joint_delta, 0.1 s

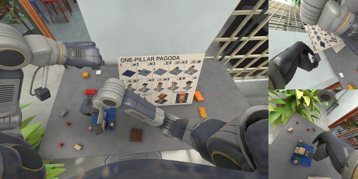R joints -23 27 -36 109 24 -93 -5, 282 149 141, 0 0 -100, 24 97 -1, 23, tips 15 20 124, 15 73 125, 6 43 74, -10 40 66, -22 39 59. L joints 47 64 -48 125 77 -88 -43, 422 104 322, 60 -2 -80, 4 100 0, 16, tips 15 -25 124, 15 -65 125, 7 -45 63, -10 -43 56, -22 -42 51. Torso joints 539. Base. Camera 101 -7 644, 51 -6 -86, -12 -99 0

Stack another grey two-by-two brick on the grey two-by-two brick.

R501499500500500500499501t499500500i500500500m500500500l500500500 L499500500500499500501485t503478494i504522492m500500500r500500500l500500500 B499511566
